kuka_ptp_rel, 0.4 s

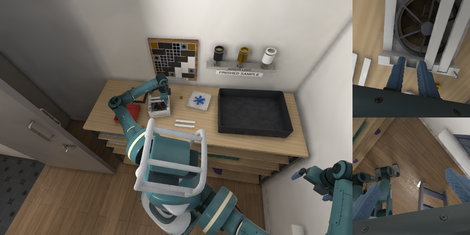R joints -2 117 18 98 119 -100 16, 362 -441 283, 0 0 -100, 0 -100 0, 110. L joints 80 80 -73 102 -90 97 -24, 408 436 105, 0 -1 -100, 72 69 0, 22. Torso joints 367. Base. Camera -67 -175 1055, 37 41 -84, 66 -75 -7

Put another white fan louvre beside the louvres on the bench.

R: PTP_REL {A1 0.07, A2 -0.04, A3 -0.03, A4 0.03, A5 -0.02, A6 -0.03, A7 0.01}
L: PTP_REL {A1 -1.25, A2 2.14, A3 0.13, A4 -4.09, A5 -0.87, A6 -1.13, A7 -4.19}
